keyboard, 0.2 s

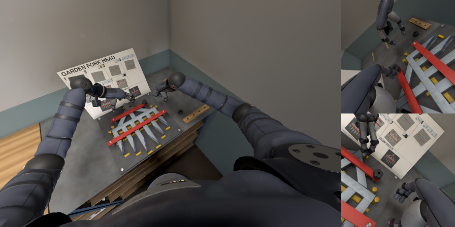R -51 513 453, 0 100 0, -63 0 78, 39, tips 15 20 125, 23 74 126, 7 74 125, -10 40 66, -21 39 60. L -265 514 398, 0 100 0, -83 0 -56, 96, tips 15 12 123, 24 -106 124, 7 -106 125, -10 -40 66, -21 -39 59. Base. Head -14 56. Camera 1477, 0 83 56, 100 0 0

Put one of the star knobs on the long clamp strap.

R> d18 f4 s4 e2 z4 thumb 0 -1 0 index 0 1 0 middle 0 1 0 L> a11 r19 s8 q2 x17 thumb 0 -11 1 index 0 13 1 middle 0 10 0
